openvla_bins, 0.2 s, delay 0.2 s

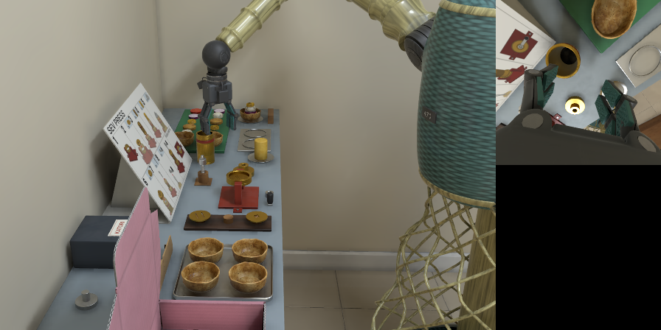R -94 -123 1807, 1 92 40, 89 -19 42, 77. Base. Camera 735, -1 -92 -40

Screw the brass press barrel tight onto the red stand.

120 141 136 128 128 128 176 128 128 128
